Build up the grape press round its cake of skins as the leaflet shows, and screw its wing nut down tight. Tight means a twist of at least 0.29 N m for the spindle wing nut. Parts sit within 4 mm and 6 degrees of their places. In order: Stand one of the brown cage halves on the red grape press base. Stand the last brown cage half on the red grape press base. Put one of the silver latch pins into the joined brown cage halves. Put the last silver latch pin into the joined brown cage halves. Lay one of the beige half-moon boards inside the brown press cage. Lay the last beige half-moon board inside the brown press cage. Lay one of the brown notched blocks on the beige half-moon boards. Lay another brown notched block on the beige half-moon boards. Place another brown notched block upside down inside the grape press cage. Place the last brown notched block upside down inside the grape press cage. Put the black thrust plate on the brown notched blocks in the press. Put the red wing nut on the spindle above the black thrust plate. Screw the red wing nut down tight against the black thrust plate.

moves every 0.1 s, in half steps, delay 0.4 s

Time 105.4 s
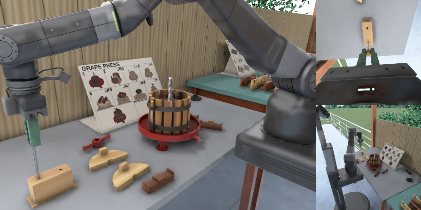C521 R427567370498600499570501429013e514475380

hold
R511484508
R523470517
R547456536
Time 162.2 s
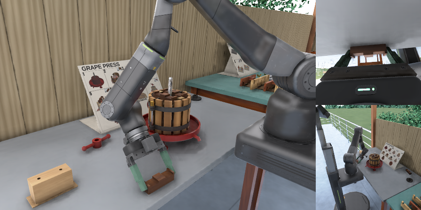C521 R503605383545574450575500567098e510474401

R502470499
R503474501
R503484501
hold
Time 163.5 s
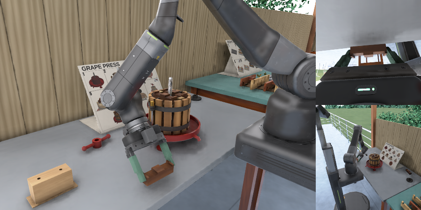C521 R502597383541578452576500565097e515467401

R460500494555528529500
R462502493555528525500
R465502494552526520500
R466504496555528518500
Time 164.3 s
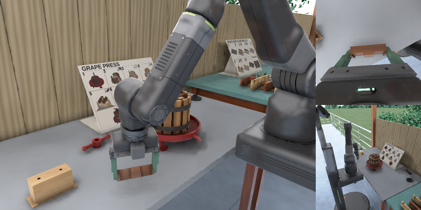C521 R486596380497598518596498527097e531456375

R486522499539518501500
R493526499521510500500
R498524501509504500500
R501520502503500501514
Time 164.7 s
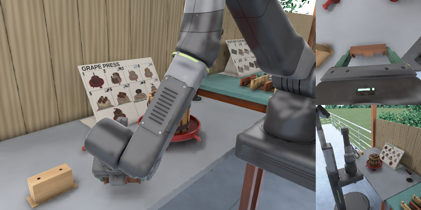C521 R478599378499577564600500501097e525473358

hold
R501502502500500500500
R501498502
hold
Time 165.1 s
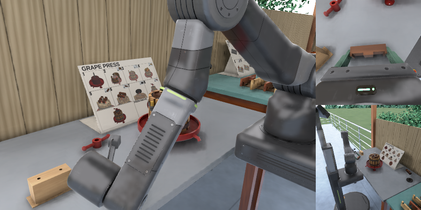C521 R476604378504567574600500495097e521488351

hold
hold
hold
hold
R499500503
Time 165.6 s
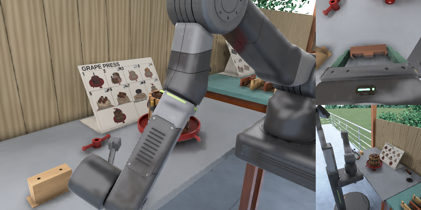C521 R476605378504567574600500495110e520489351

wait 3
R502498499488500502500
R504496498473500501500
R504494500454500502500
R502494499438500504500
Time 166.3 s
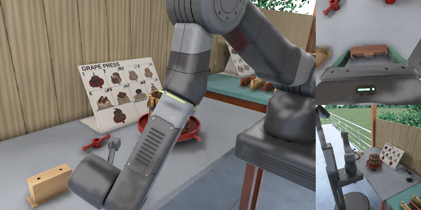C521 R476605378504567574600500495110e520489351

R500494500428500502500
R502496499424500503500
R502496499425500504500
R502496499427500503500
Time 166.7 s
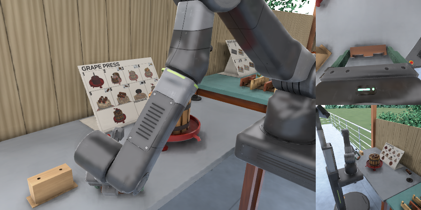C521 R476605378503584555600500495110e522480357

R500498500428500502500
R499500498428500502500
R501500497428500502500
R503502496427498503500
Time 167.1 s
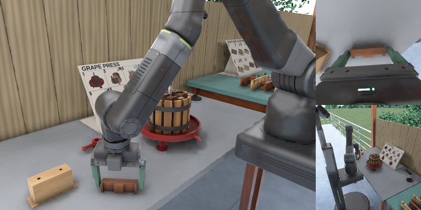C521 R476604377500600503600500495110e523466374

R500500496431498503500
R500500496442500502500
R501500497455500501500
R504500498467498502460
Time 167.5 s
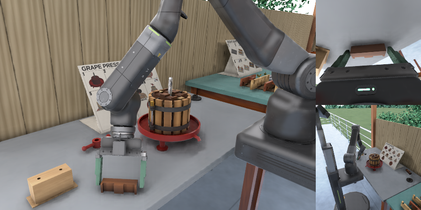C521 R476604377497588453600500494110e517466395

R504498498480498502460
R504498498491500500460
hold
R504500500500500500490
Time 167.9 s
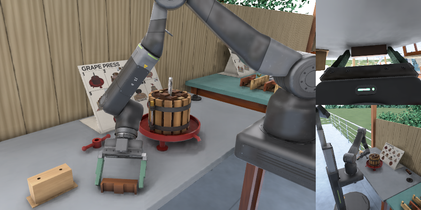C521 R475605377495564423600500494110e509477412

R503500501500500500490
R503500501500500500490
R503488501
R503472501
R502462499
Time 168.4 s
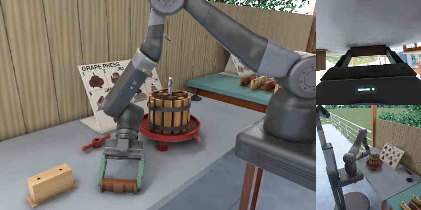C521 R476605377495559419600501494097e507480415

R502466499
R503478501
R503490501
hold
hold
